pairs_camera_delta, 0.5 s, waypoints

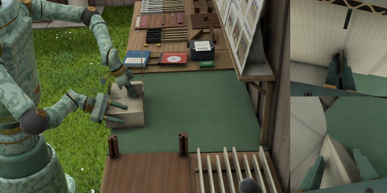R -88 72 1646, 96 27 9, -20 86 -46, 53. L -51 -11 1864, 49 75 44, 1 -51 86, 2. Base. Camera 1759, -7 -86 -51

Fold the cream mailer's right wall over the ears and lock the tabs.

R: position x=+1 y=+7 z=+6 rotation rx=-6.7 ry=-4.4 rz=+3.2 grip=-14 | L: position x=+1 y=+12 z=+10 rotation rx=+0.2 ry=+0.5 rz=+0.5 grip=-2 | base forward=+0 left=+0 turn_left=+0.0
